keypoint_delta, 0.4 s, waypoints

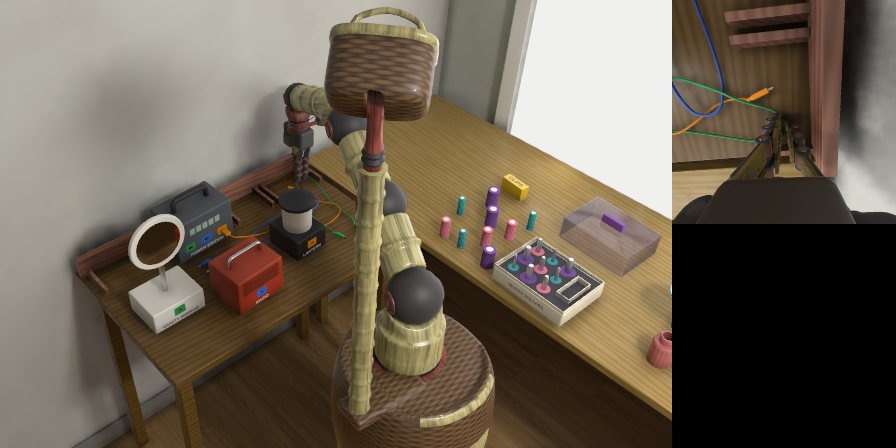R -92 1419 1891, 0 100 -1, -63 0 77, 8. Base. Camera 2221, 1 65 76, 100 -2 0

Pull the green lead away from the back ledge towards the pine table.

R499503500496500506505500494 B500500500
